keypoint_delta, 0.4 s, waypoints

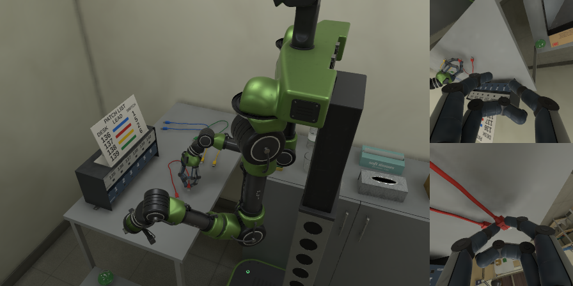R -128 1048 1078, -10 85 -52, 89 -15 -42, 0, tips 0 -10 145, 12 13 143, -12 -21 97. L -258 891 731, -13 79 60, -83 24 -50, 5, tips 0 21 146, 12 -23 146, -12 22 97. Base. Camera 1998, 0 60 80, 100 0 0

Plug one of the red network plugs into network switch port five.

R496493522446501542430500525t500517492i500477488m500500500 L500500500503499502496501498t500500500i500500500m500500501
